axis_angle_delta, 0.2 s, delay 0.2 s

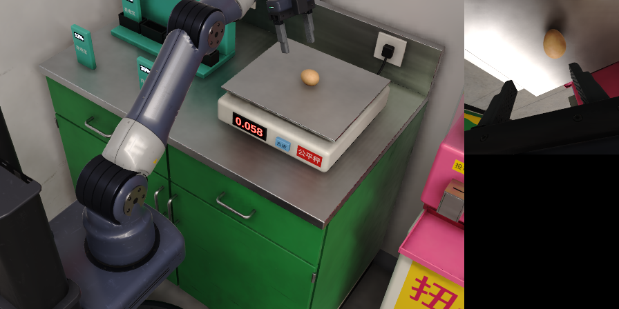R 661 -49 235, -12 -39 -91, 96 -29 -1, 72. Camera -428 -644 1049, 58 42 -70, 60 -80 2

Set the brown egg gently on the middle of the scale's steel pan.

position: -0.5 0.2 0.5; rotation: 0.88 0.40 -0.26 0.1
